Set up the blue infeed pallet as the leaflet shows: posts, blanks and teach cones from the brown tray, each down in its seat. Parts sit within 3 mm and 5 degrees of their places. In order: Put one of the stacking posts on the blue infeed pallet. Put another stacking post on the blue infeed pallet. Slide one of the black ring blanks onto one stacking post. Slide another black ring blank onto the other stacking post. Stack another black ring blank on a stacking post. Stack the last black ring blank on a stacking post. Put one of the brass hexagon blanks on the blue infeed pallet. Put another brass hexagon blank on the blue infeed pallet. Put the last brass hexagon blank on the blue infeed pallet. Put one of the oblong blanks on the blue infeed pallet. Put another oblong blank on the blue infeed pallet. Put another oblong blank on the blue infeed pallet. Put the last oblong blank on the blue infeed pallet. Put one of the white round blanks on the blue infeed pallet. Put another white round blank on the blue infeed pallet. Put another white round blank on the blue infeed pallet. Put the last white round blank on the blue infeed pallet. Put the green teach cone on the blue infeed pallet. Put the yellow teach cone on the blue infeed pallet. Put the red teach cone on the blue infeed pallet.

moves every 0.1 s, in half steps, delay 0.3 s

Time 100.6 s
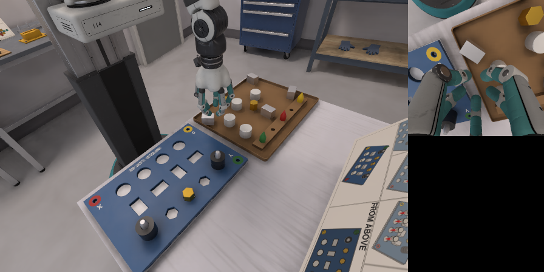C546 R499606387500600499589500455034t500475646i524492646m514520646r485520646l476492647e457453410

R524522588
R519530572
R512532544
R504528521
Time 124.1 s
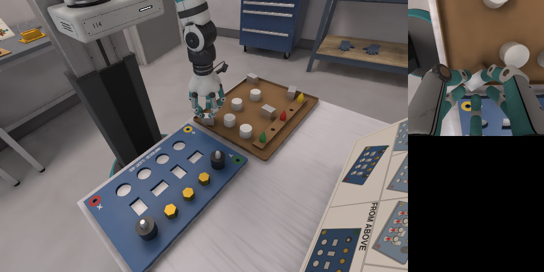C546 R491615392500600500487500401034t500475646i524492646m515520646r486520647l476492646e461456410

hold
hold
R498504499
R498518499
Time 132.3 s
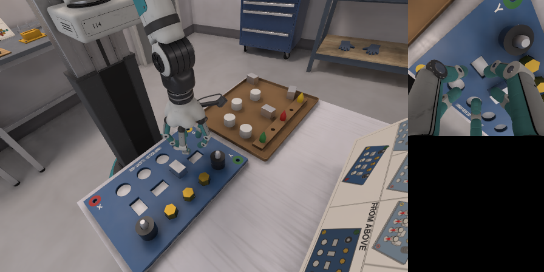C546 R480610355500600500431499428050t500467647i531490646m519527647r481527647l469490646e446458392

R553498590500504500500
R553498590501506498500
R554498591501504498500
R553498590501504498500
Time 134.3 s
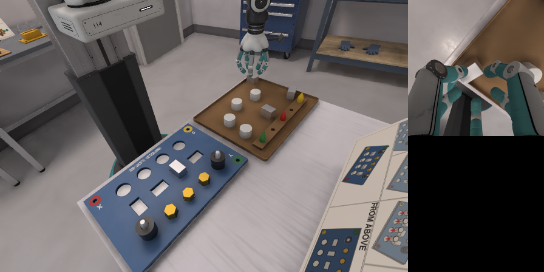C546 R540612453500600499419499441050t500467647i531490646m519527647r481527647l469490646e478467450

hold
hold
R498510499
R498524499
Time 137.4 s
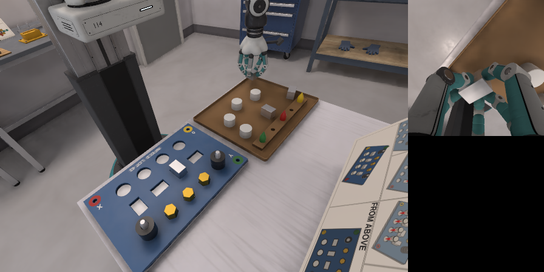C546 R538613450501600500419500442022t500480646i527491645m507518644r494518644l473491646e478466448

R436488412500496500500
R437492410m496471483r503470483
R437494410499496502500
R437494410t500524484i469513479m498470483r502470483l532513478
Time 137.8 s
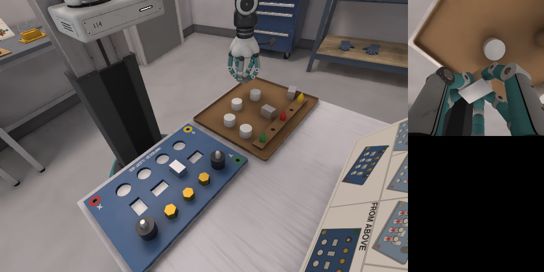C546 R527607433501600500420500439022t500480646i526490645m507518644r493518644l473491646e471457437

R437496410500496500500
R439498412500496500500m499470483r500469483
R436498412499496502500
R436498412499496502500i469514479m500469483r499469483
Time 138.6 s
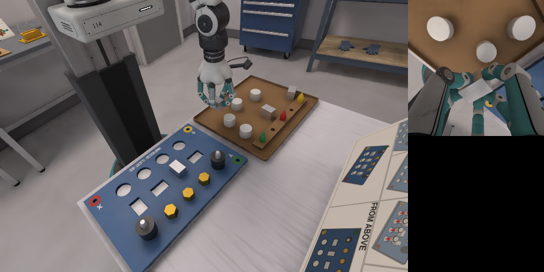C546 R498606391500600501424500435022t500480646i526491645m507517644r493517644l473491646e458452413

R437496410500496500500
R437498410499496502500
R439498412499496502500
R439498412
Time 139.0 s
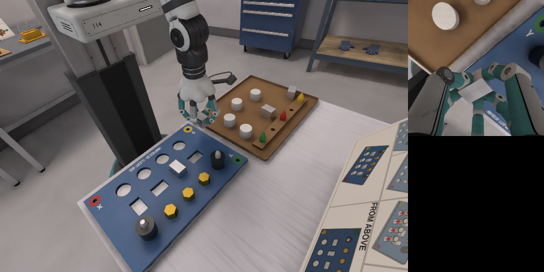C546 R486606373500600500426500433022t500480646i527491645m508517644r493517644l473491646e450452402

R437498410498496499500
R437498410
R439498412499496502500
R439500412499496502500
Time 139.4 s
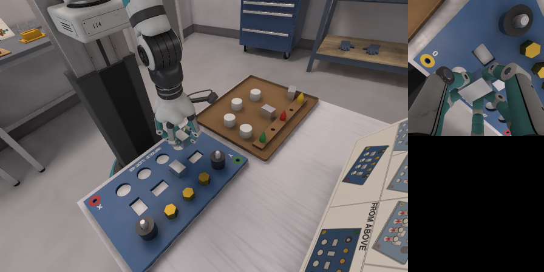C546 R471606350500600501428500431022t500479646i527491645m508517644r493517644l473491646e441454391

R438506413499496502500t500526483i468513479m503469484r497470484l533514477
R439512414
R449522424498498499500
R459530442498496499500
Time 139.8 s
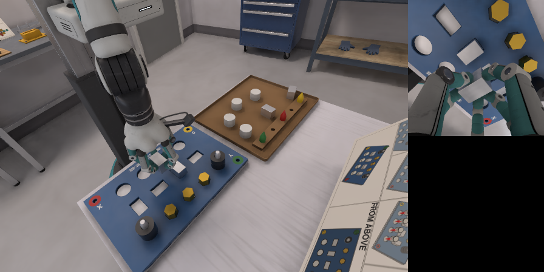C546 R459606333500600500430500428022t500479646i527491645m508517644r493517644l473491646e432459382

R475530466
R490526487499500502500
R498514499m503470484l533512477
hold
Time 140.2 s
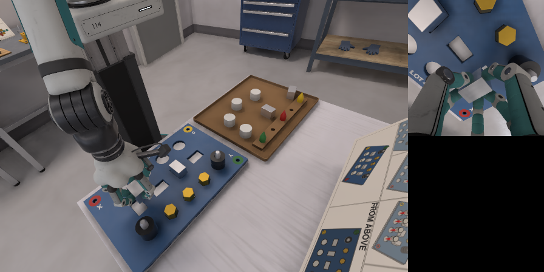C546 R446611313501600500432501427022t500479646i527491645m508517644r493517644l473492646e426468373

hold
hold
R499498502
hold
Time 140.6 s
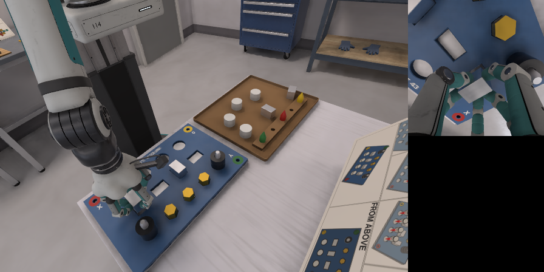C546 R445615311500600500432500426022t500479646i527491645m508517644r493517644l473492646e426472371

hold
R499498504
Rt500526482i468513478m503470485r496470485l534511477
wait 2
R500502500
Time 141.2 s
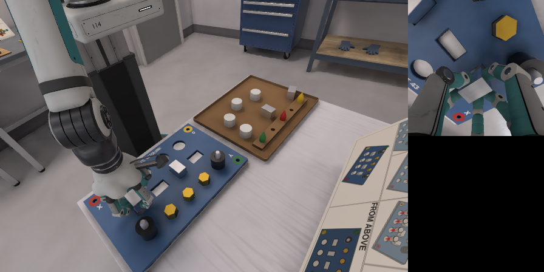C546 R445615311500600500432500427022t500479646i527491645m508517644r493517644l473492646e426472371

R500506497
R500506497
R500506500
R500508503
R499508502
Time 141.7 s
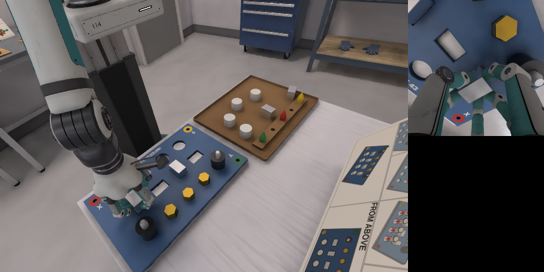C546 R445616311500600500432500427022t500479646i527491645m508517644r493517644l473492646e426473370

R499510502
R499510502
R499506502i467512478m504471485r496471486l534511477
hold
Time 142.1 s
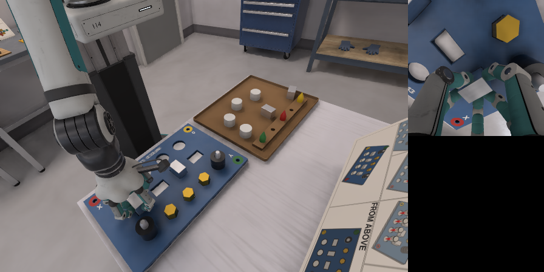C546 R445619311500600500432500427022t500479646i527491645m508517644r493517644l473492646e426475370

hold
Rt500521487i474509485m501478489r499478490l527508484
Rt500507496i490504496m499493497r501493497l510503496
Rt500499500i500500501m501500500r499500500l500500501
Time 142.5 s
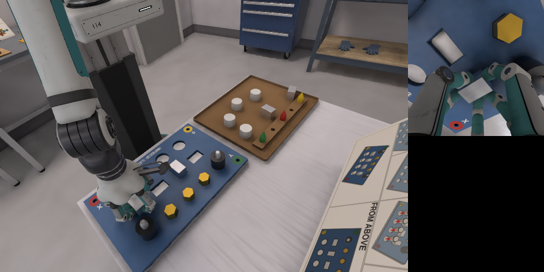C546 R445620311500600500432500427022t500479646i527491645m508517644r493517644l473492646e426476369

Ri501500500m501500500r499500500l499500500
Rm501500500r499500500
R500500503t500500499i500500499m501500500r499500500l500500499
Rt500498499i502499499m503502499r497502499l498499499
Rt500491500i507498500m508507501r492507501l494498500
Rt500489500i509497500m512509501r488509501l492497500
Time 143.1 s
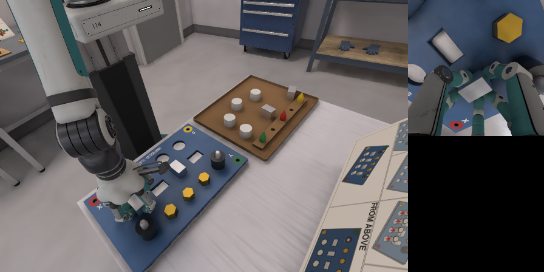C546 R445620311500600500432500427026t500477646i529490646m508519645r492519645l471491646e426476369

Rt500492501i506498501m509507502r491507502l494498501
R499496502t500497501i502500501m505503501r495503501l498499501
R499484502i499501501l501500501
R499468502i497501500l503500500
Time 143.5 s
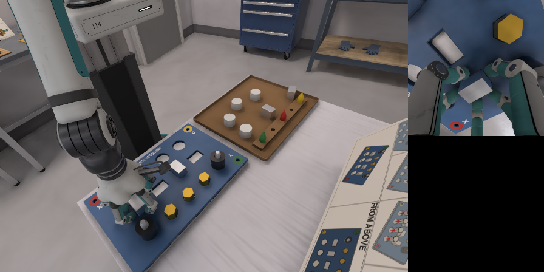C546 R445620311500600500432500427045t500468646i535488646m517525646r484525646l465489646e426476369

R502450504500498500500i497501500l503501500
R507440508500494500500i497501500l503501500
R518448519500482500500i497501500l503501500
R531460528500472500500
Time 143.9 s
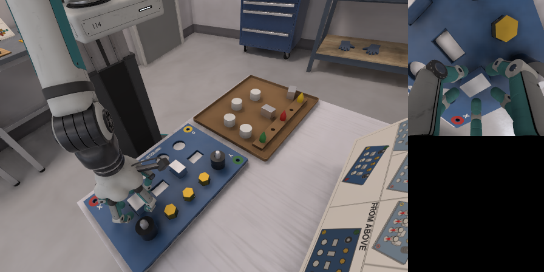C546 R445616311500600500432500426050t500467647i535489647m520527646r481527646l465489647e426473370

R541472536500466500500
R542480537500464500500
R541486538500464500500
R541488538500462500500
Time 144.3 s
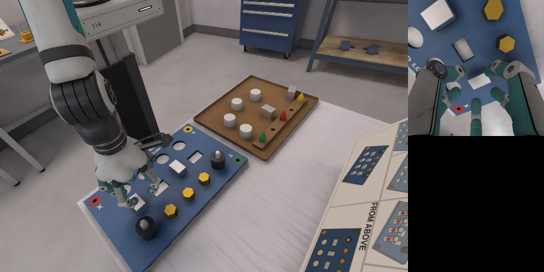C546 R451606316500600500445500417050t500467647i532490647m520527646r481527646l468490647e427465376

R541492538500462500500
R542492537500464500500
R542494537501464498500
R541496538501464498500
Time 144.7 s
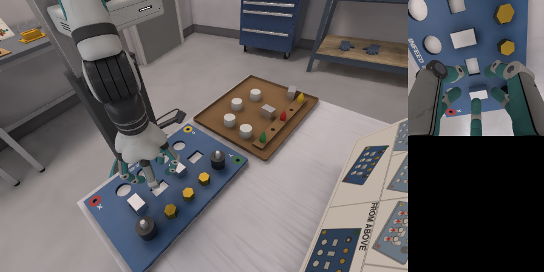C546 R460603324500600499471499404050t500467647i532490647m520527646r481527646l468490647e432460381

R541496538500464500500
R541496538500462500500
R542496537500462500500
R541498536500464500500
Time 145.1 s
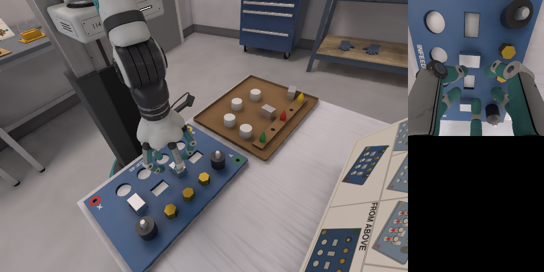C546 R470602332500600500499500400050t500467647i532490647m520527646r481527646l469490647e437458385

R541498536500464500500
R541498538501464498500
R541498538501462498500
R540500537500462500500
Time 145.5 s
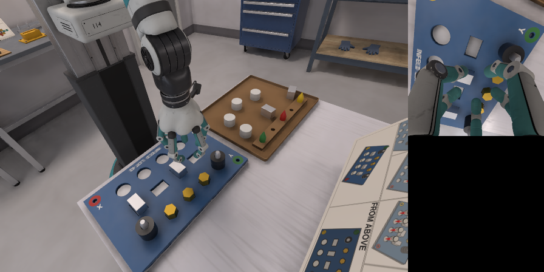C546 R478602339500600499524499403050t500467647i532490647m520527646r481527646l469490647e442457389

R540500537500464500500
R541498538500464500500
R542498537500464500500
R541498536500464500500
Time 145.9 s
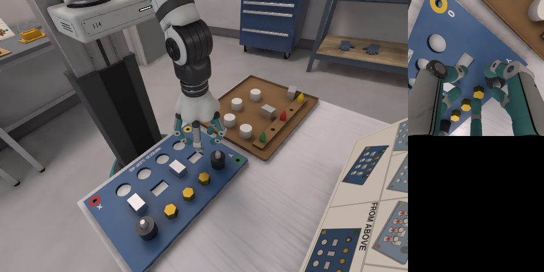C546 R488602348500600499551499414050t500467647i532490647m520527646r481527646l469490647e448457394

R541498536501464498500
R541498536501462498500
R541498536500462500500
R540498537500464500500
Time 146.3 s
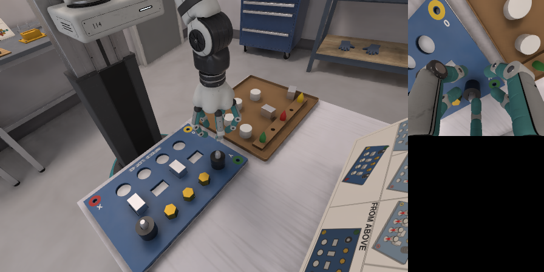C546 R499602357500600499576500434050t500467647i532490647m520527646r481527646l469490647e453458398

R540498537500464500500
R541498536500464500500
R541498536501464498500
R540500537501462498500
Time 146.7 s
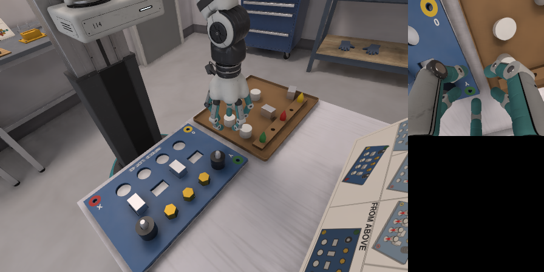C546 R508602365500600499591500459050t500467647i532490647m520527646r481527646l469490647e458458403

R540500537500462500500
R541500536500464500500
R541500536500464500500
R541502536500464500500
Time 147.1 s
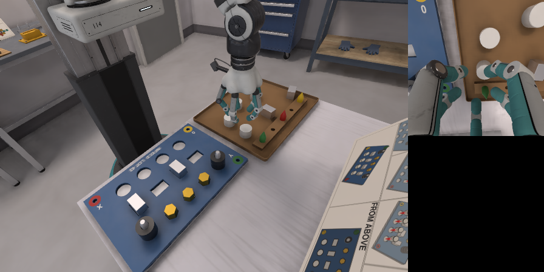C546 R518602373500600499599500487050t500467647i532490647m520527646r481527646l469490647e462460407

R540502537501464498500
R540504537501464498500
R539506534500462500500
R541508536500462500500
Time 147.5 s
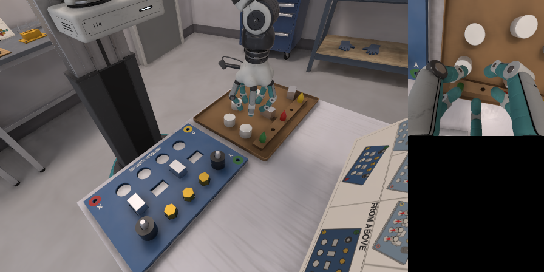C546 R528603382500600499599500515050t500467647i532490647m520527646r481527646l469490647e467463412

R541512536501464498500
R538516536501464498500
R535522534500468500500
R530530527500472500500
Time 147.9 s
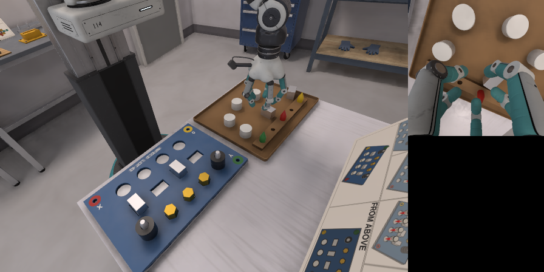C546 R536604389500600499592500540050t500467647i532490647m520527646r481527646l469490647e472467416

R520532517501482498500
R507528508501492498500
R500514503
hold
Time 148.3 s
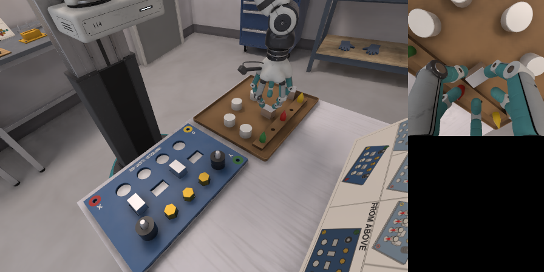C546 R545611397499600500578501563050t500467647i532490647m520527646r481527646l469490647e477474420

R497498500498500499500
R497498500
hold
hold
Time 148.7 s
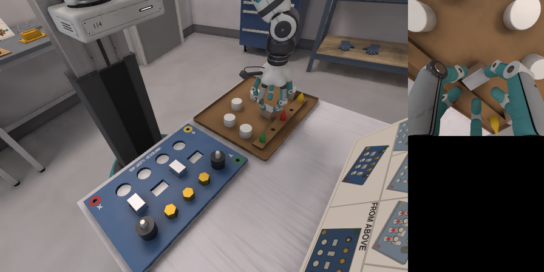C546 R546614397500600500577500564050t500467647i532490647m520527646r481527646l469490647e479477420

hold
R497496498
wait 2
R496498499
hold
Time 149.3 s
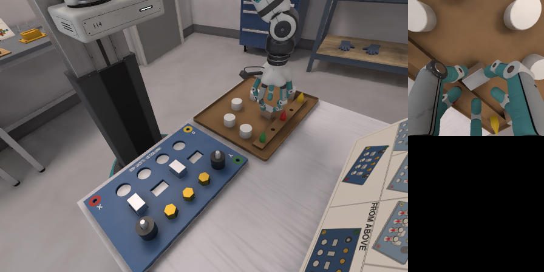C546 R546614397500600500577500564050t500467647i532490647m520527646r481527646l469490647e479477420

hold
R497504500
R497512500
R498522503
R498528503
R497524500
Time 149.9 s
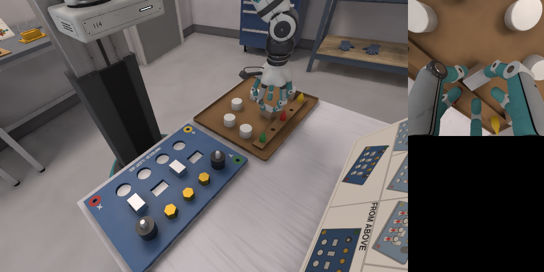C546 R546615397500600500577500564050t500467647i532490647m520527646r481527646l469490647e479478420

R497516498
R496508499
R497500500
hold
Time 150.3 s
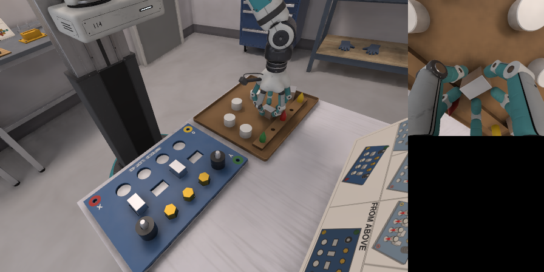C546 R546620397500600500577500564050t500467647i532490647m520527646r481527646l469490647e480482419

hold
Rt500503500i498500500m499499500r500499500l502501500
Rt500506500i495501500m497496500r502496500l505502500
hold
Rt500506500i495502500m497496500r502497500l505501500
Rt500506499i500500499m497496500r503497500l500500499
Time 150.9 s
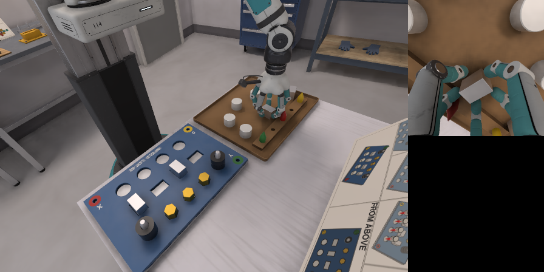C546 R546622397500600500577500564049t500467647i531490647m519527646r481527646l469490647e481483419

Rt500506499i500500499m497496500r503497500
Rt500505500m497496500r503497500
Rt500504500m500501500r502496500
Rt500504500m501501500r502496500
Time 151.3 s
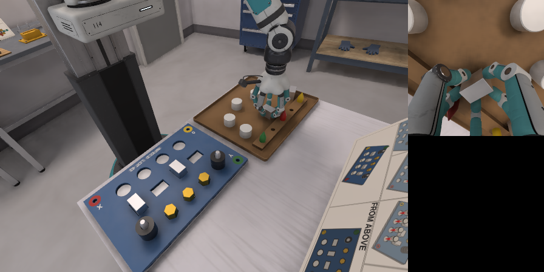C546 R546621397500600500577500564038t500475647i529491647m516522647r483523646l471491647e481483419

Rt500504498i494502498m495493497r503495497l507502498
Rt500513492i480506491m487482489r511484489l520506491
Rt500522486i469510482m481473480r518474480l531510482
R498496499t500524484i468511479m482473478r518473478l532510479
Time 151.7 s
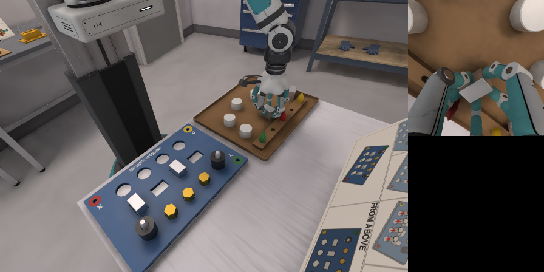C546 R546621397500600500577500564032t500479647i529490646m515522647r486521647l470491646e481483419

R498484499i469510480m485474480r515475481l532510480
R496468499m487474482r512475482
R484450491500506500500l532509480
R470440480500512500500i469509480m488473481r511474482
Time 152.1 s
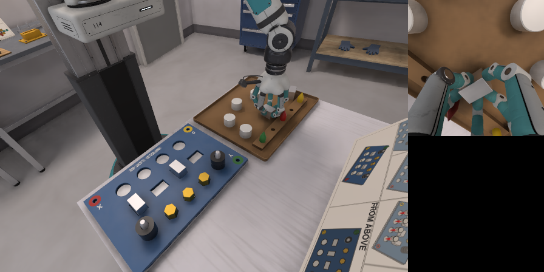C546 R546621397500600500577500564024t500481646i527492645m509518645r491518644l473492645e481483419

R452440461500522500500
R434448448500530500500m489473481r510474482
R426460442500532500500
R423470440502534501500m490473482r509473483
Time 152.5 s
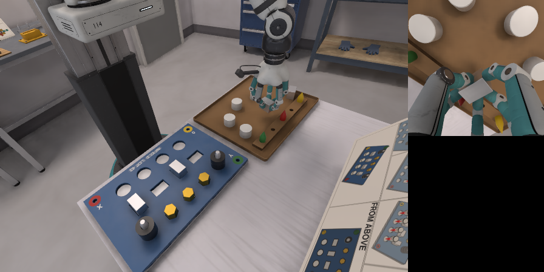C546 R541610394500600499581500559024t500481646i527492645m509518645r491518644l473492645e477474419

R423480440502536501500
R423484440500536500500i468509480m491472482r508473483
R423488440500534500500
R423492440499534502500
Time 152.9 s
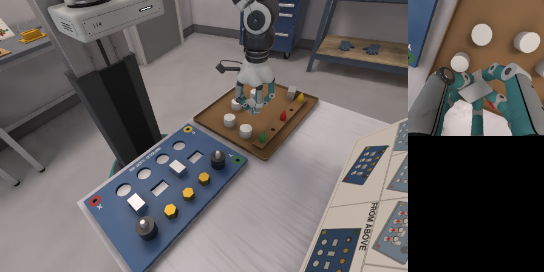C546 R525603381500600500593500536024t500481646i527492645m509518645r491518644l473492645e468463413

R423494440499536502500m492472483r507473484
R423494440500536500500
R423496440500534500500
R423498440500534500500m493472483r506473484
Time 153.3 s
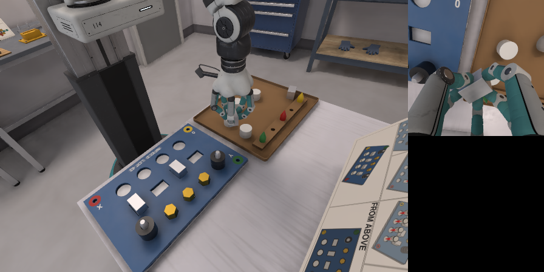C546 R509601367500600500600500510024t500480646i526491645m510518645r490518644l473492645e459458405

R423498440500534500500
R424498438499536502500
R423500440499536502500i468509479m494472483r505473484l533510479
R423502440500534500500
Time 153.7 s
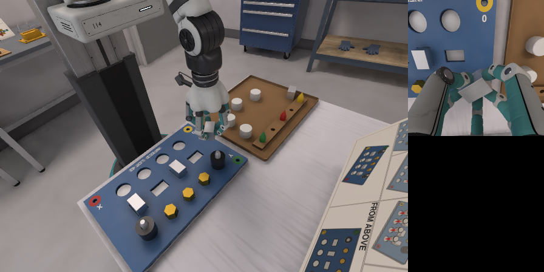C546 R494601355501600500599500486024t500480646i526491645m510518645r490518644l473491645e450456398

R423506440500534500500m495472483r504473484
R424510441499534502500
R426518442499534502500
R431526446500532500500m496472484r503473485
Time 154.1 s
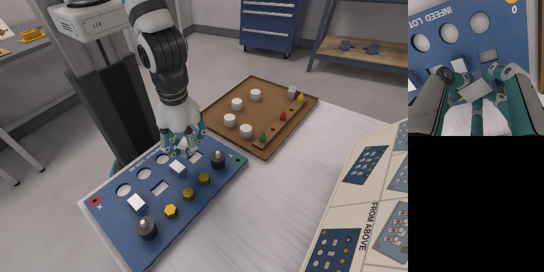C546 R475601339501600500590500457024t500480646i526491645m510517645r490518644l473491645e442456390

R448536459500524500500
R468544476499516502500
R484540491i467510479m497472484r502473485l533510478
R496530499
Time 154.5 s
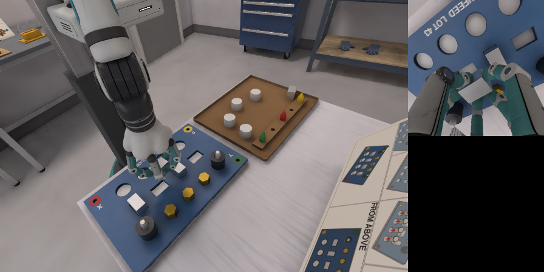C546 R460607327500600501576500435024t500480646i526491645m510517645r490517644l473491645e434461381

R500514503t500525484m498472485r501473486
R500502503
hold
Ri467510478m499472485r500472486
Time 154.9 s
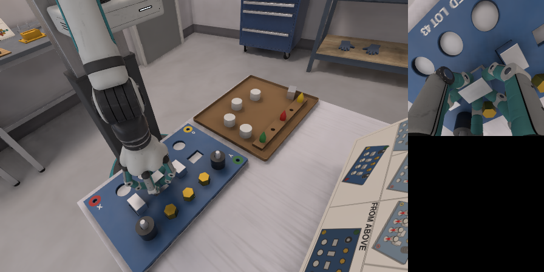C546 R457615324500600500573501432024t500480646i526491645m510517645r490517644l473491645e433467376

hold
hold
hold
R500498503m500472485r499472486l534510477
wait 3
R500502500
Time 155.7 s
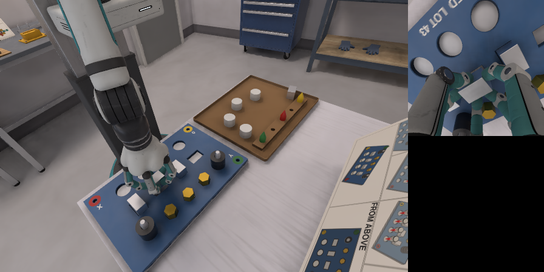C546 R457615324500600500573500432024t500480646i526491645m511517645r490517645l473491645e433468376

R501506498
R501508498
R500508500
R499508502i466509478m501472486r499473487l534510478
R497508500
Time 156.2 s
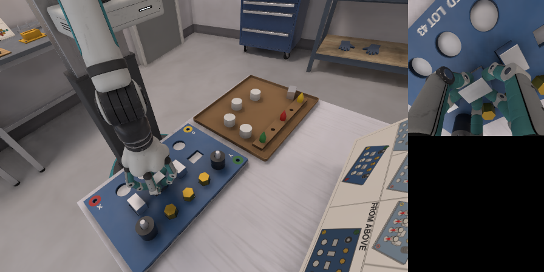C546 R457616324500600500573500432024t500480646i526491645m511517645r489517645l473491645e434469376

R497510500
R499510502
R499506502
hold
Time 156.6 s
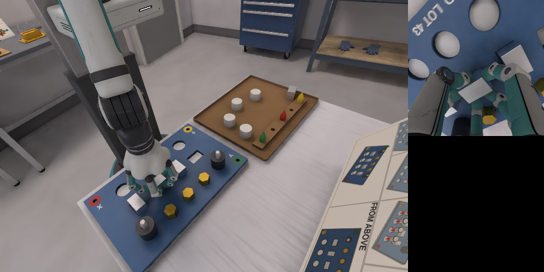C546 R457619324500600500573500432024t500480646i526491645m511517645r490517645l473491645e434471375

hold
R499500502t500514493i482505491m500485494r500486494l519505491
Rt500499500i499500500m500499500r500499500l501500500
Ri501500500m501500500r499500500l499500500
Rm501500500r499500500
